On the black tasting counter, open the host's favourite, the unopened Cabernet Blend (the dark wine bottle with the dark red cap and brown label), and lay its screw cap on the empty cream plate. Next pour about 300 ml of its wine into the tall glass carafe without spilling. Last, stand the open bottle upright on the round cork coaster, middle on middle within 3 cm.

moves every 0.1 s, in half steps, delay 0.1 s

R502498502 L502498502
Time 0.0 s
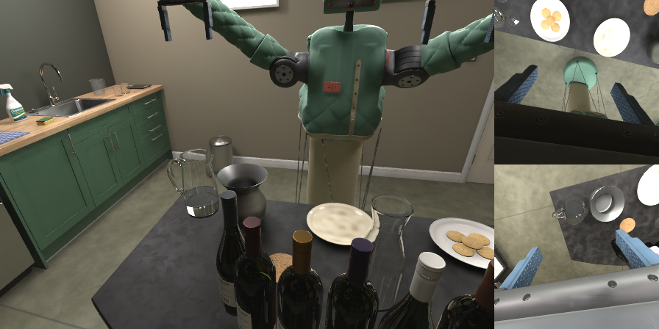C526 R459502454500600500596500473110e435457579 L611509413500600500404500527110e731475447

R503500506500502498500 L500500498500502500500
R504502509497504493500 L495502495498506502500
R503510516493506485500 L483504487497512505500
R500520522489510476500 L471508477497520505496
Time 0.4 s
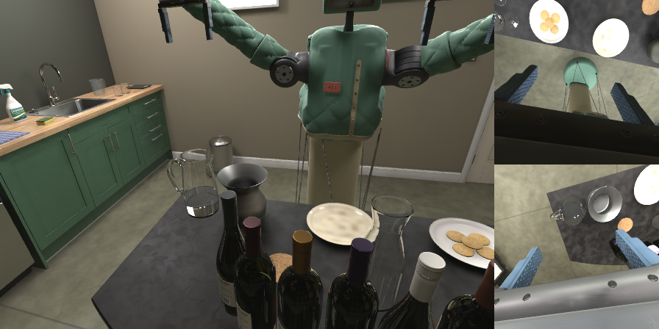C526 R460504456506600498595494470110e432461582 L609510411498600499405499532110e730475446

R501528528487516462500 L461512469495530507500
R504534532484520450500 L452516460494538509500e465518464
R510532531483522446500 L451516458492542510500e465518464
R516530530485522444500e448630547 L456518460489544508500e467522464
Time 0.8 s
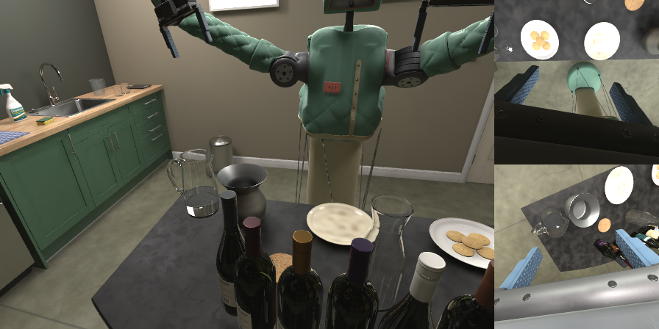C526 R460511462537591484582459460110e419486594 L599514402492600496417496556106e724478440

R523524524487518443500e459630539 L464516460487542509495e471526467
R530518517487516443500 L473516465489542508500e476526470
R533514512489516443500 L475516468489542508500e476526472
R534514508493514442500 L475514468487544507500e479526474
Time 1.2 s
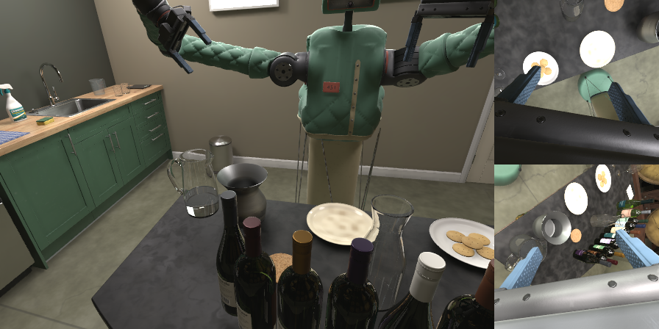C526 R465516465568566469551426456110e410519601 L591518394485598492440497580101e720483434

R538512505493514440500 L475514468485546507495e479528474
R545510500494514438500 L476514470485550505500e479528474
R552508494497512433500e504620499 L479514474484554503497e481530475
R559506487501510433500 L481516473482556503500e483532477
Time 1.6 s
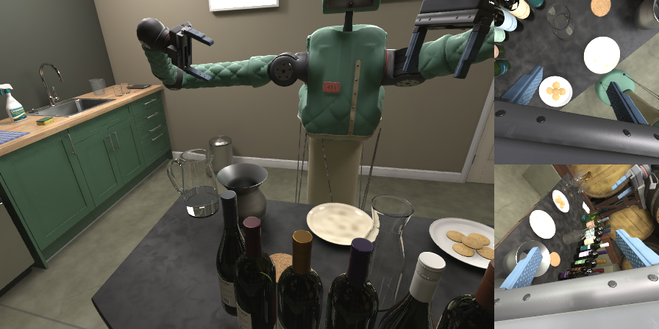C526 R474519464587527459507411456110e409555601 L585522387478597489474505596093e718489430

R565502479503508432500 L484516472480558502496e483532477
R570502470506506438500 L485514474480558500500e479528476
R572502464511504441500e497516472 L483516477481560498496e475526476
R562504464513504453500e495510462 L482516479483552497500e473522479
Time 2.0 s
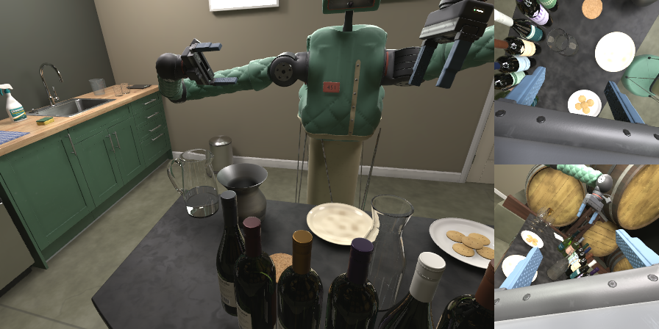C526 R489520458588486455463421452110e410565599 L581526381472595486518519596085e716495426

R550506466514504465500e499538451 L482514483487542496500
R547504469513504471500e507572440 L483508487489538494500
R548504466515502473500e511580429 L484510489489536494497
R560508454521502472500e512576414 L474514483486544492500
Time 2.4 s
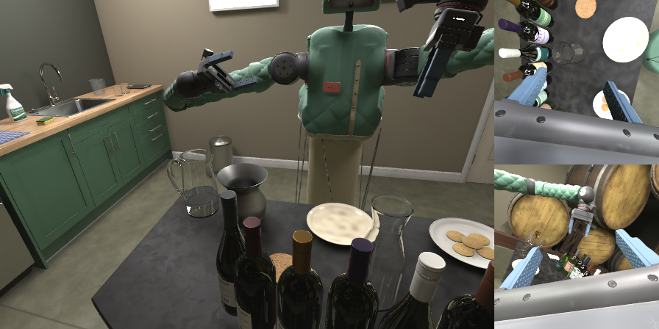C526 R499522449582470450444438445110e411577589 L576529377472595486547526584082e711497423

R572510439529504472500e510554402 L465520476486552489500
R567514436530506478500e503522412 L458522473488550488500
R554516443530508484500e497492429 L456518474490544490500
R546516452526508489500e491472443 L457514480492538489500
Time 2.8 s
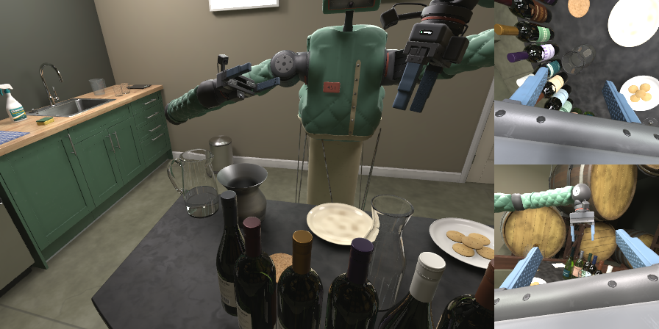C526 R513525435574468441433463436110e412583571 L567534371475596488576527559082e700499418

R536514463523506493500 L462512485494530491497
R528514468522506496500 L467510488497524493497
R525514469520506498500 L467508486497522493497
R523514469518506499500 L466508484497520493500
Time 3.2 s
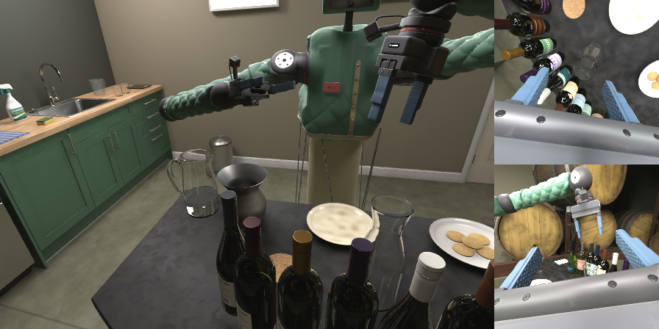C526 R519529427570475433428477434110e409573563 L559537367480597490588523541079e689500414

R519514472516508501500 L466510484497520494500
R518514476516508501500 L468510484497518494500
R516512479516506501500 L469508486499516494500
R516512477515506501500 L467508486499516494500e435506488
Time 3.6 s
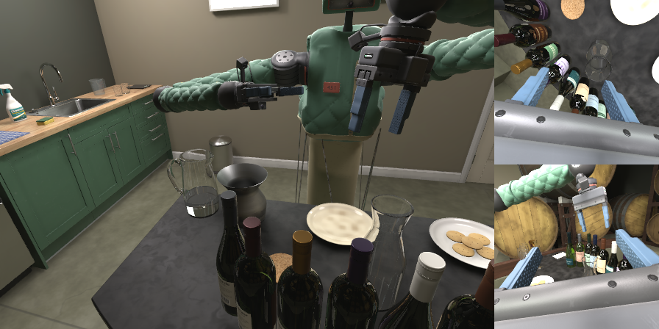C526 R523533421566484427425485436110e407560558 L551540363483598491594519528079e678501412

R514514477515506501500 L462508485499518494500e431508489
R516516477517508503500e501450463 L458510484499518494500e427512490
R513520473519510502500 L453514479499520494500e418516489
R514526469521512504500 L442516473498522492500e400520491
